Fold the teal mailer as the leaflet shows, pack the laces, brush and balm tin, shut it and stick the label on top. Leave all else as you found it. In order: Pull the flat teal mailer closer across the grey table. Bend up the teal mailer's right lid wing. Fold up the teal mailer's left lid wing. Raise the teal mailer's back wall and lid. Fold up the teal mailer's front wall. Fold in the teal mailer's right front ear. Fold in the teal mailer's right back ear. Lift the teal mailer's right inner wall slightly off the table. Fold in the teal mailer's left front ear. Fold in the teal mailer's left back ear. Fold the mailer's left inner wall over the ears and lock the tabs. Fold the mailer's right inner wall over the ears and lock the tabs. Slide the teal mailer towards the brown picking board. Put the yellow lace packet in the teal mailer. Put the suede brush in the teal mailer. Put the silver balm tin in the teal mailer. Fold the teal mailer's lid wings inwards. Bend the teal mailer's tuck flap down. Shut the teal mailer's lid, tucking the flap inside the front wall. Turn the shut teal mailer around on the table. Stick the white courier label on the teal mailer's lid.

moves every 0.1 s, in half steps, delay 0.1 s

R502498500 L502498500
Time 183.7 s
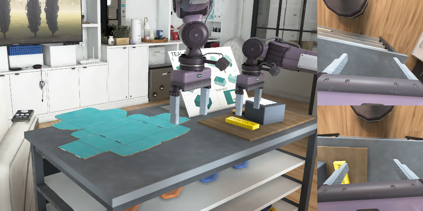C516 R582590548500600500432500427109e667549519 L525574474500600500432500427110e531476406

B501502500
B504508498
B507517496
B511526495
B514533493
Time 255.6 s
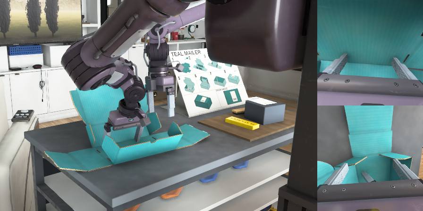C516 R507594546508599488556486419109e569493548 L474616531480594529418500443109e467534438

R522512469502500502500
R518516478509498506500
R510518490515498511500
R505514495510500508500
hold
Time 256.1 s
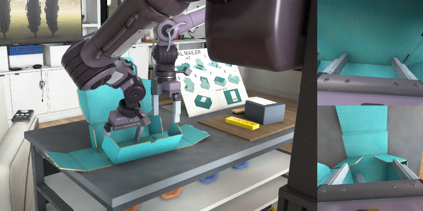C516 R511596541502600497557497418109e576494551 L474616531480594529418500443109e467534438

hold
R500510502502500500465
R495512507504500501500e491500496
R497514507
hold
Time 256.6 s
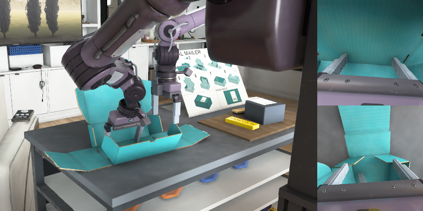C516 R510596542500600500557500418108e575494551 L474616531480594529418500443109e467534439

hold
hold
hold
hold
hold
R500510502508500507486 L507466486509500496460
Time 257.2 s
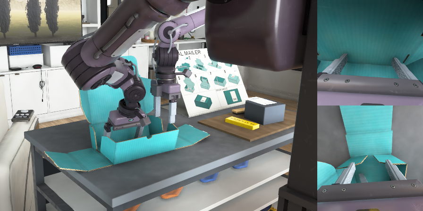C516 R510597542500600500557500418074e575494550 L474616531480594529418500443109e467534438

R497514507515500511500 L512424477521500492460e458490437
R502514500512500508500 L511400475527498490460e455484430
L506402472525498491500e463482430
L481424459517500494462e466478427
L456450444510500498500e468472425
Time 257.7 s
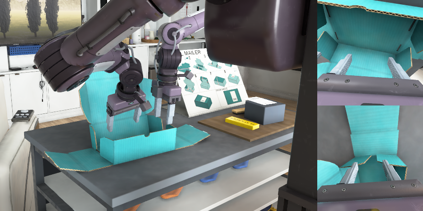C516 R509598544494599508556510418060e577494551 L476596525486588546419516444081e458531423

L436476436e472470424
L427490434498500502500e477468429
R505508497 L425498432497500505500e482468434
L425498432497500505500e487466435
L423500434e490464441
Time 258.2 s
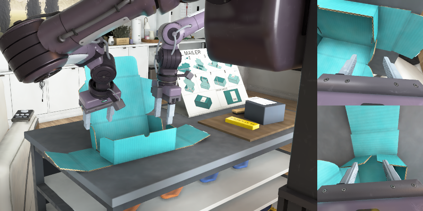C516 R509598544494599508556510418060e577494551 L459591509485587547419516444065e451523402

L420500439
L417504444500500498500
L418510452499500496500
L437536464
L461558478500500498500
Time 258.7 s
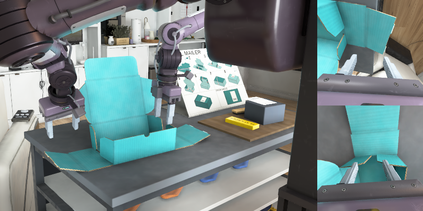C516 R509598544494599508556510418060e577494551 L434593492486588546419516444065e449513387

L483544489
hold
hold
hold
hold
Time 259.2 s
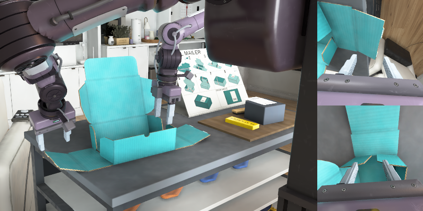C516 R509598544494599508556510418060e577494551 L430601490487588546419517444065e450515387

hold
hold
hold
L504498501
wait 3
L504528501
L507554503
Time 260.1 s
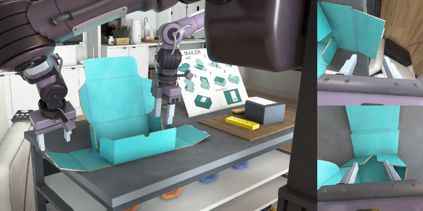C516 R509598544494599508556510418060e577494551 L431601490486588546419517444065e450515387

L509558504504500497500
L507546505505500495500
L514526507503500495500
L519502510503500495500
L519480510508500490500e496492501
